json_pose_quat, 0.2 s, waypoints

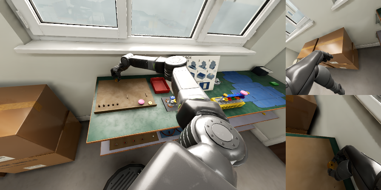R 665 -383 66, 1 -1 -100, 97 24 0, 10, tips 15 29 124, 15 64 125, 7 44 69, -10 40 62, -21 39 56. L 451 242 248, 0 0 -100, -100 0 0, 96, tips 15 12 123, 21 -106 124, 4 -106 125, -13 -107 122, -28 -104 102. Base. Head -46 41. Camera 123 -61 560, 42 -54 -73, -71 -70 10
{"right": {"position": [0.665, -0.383, 0.066], "rotation": [0.004, 0.615, 0.789, -0.001], "gripper": 0.010, "thumb": [0.015, 0.029, 0.124], "index": [0.015, 0.064, 0.125], "middle": [0.007, 0.044, 0.069], "ring": [-0.010, 0.040, 0.062], "little": [-0.021, 0.039, 0.056]}, "left": {"position": [0.451, 0.242, 0.248], "rotation": [0.001, 0.707, -0.707, 0.000], "gripper": 0.096, "thumb": [0.015, 0.012, 0.123], "index": [0.021, -0.106, 0.124], "middle": [0.004, -0.106, 0.125], "ring": [-0.013, -0.107, 0.122], "little": [-0.028, -0.104, 0.102]}, "base": [0.000, 0.000, 0.000], "head": [-0.798, 0.721]}

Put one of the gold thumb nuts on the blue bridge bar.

{"right": {"position": [0.622, -0.400, 0.074], "rotation": [-0.002, 0.548, 0.837, 0.000], "gripper": 0.000, "thumb": [0.016, 0.042, 0.121], "index": [0.016, 0.052, 0.122], "middle": [0.007, 0.044, 0.066], "ring": [-0.010, 0.040, 0.059], "little": [-0.021, 0.039, 0.054]}}
